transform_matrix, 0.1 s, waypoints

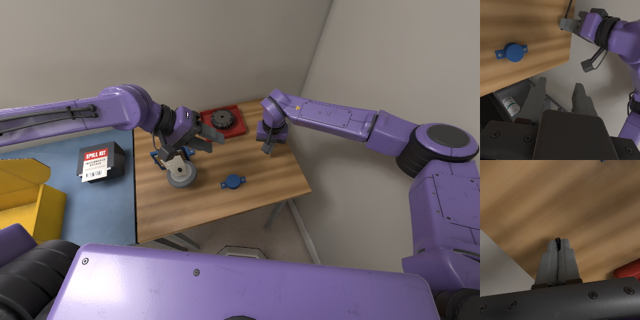R 513 -62 58, -1 0 -100, 4 100 0, 5. L 402 100 236, 15 -69 -70, 14 -69 71, 40. Base. Head 5 60. Camera 117 6 658, 49 4 -87, 9 -100 0
right matrix: -0.999 0.040 -0.007 0.513 0.040 0.999 -0.003 -0.062 0.006 -0.004 -1.000 0.058; gripper: 0.005
left matrix: 0.979 0.136 0.150 0.402 0.203 -0.692 -0.693 0.100 0.010 0.709 -0.705 0.236; gripper: 0.040
base: 0.000 0.000 0.000
head: 0.087 1.053

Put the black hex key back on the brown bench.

right matrix: -0.999 0.052 -0.004 0.519 0.052 0.999 -0.002 -0.065 0.004 -0.003 -1.000 0.029; gripper: 0.000
left matrix: 0.980 0.131 0.153 0.402 0.201 -0.694 -0.692 0.099 0.015 0.708 -0.706 0.236
head: 0.086 1.050
